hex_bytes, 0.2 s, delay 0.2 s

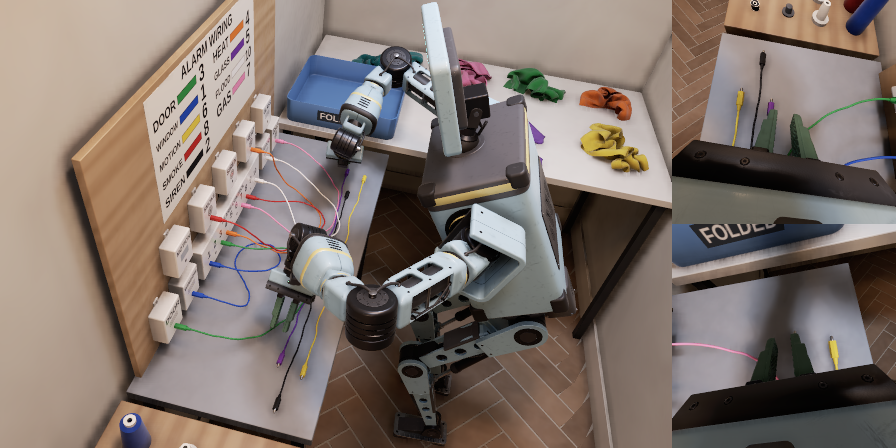R 121 1108 1477, 6 77 64, 99 2 -12, 20. L -38 1084 793, -25 77 -59, -94 -3 35, 20. Base. Camera 1975, 6 69 72, 100 -9 0

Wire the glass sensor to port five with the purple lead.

7FD8208257C3811837D177F67D18858488037D3D15800800800
